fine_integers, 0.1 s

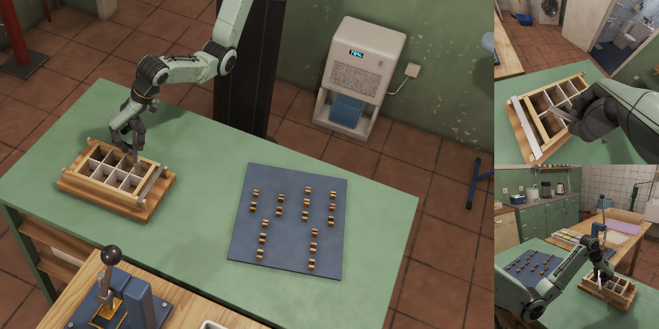R 569 -337 131, 16 23 -96, 15 -97 -21, 10, tips 19 42 148, 30 70 149, 8 71 149, -14 52 67. Base. Camera 1602 -65 1333, -64 4 -77, -2 100 7
56933,-33743,13090,-28999,-1875,-2536,970,1907,4164,14845,3046,7003,14941,765,7084,14932,-1350,5203,6729,0,0,0

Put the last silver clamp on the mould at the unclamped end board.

57334,-38995,13179,-29090,420,-2780,0,2107,5064,14645,2967,6501,14782,740,6642,14754,-1349,5211,6731,-6,0,1
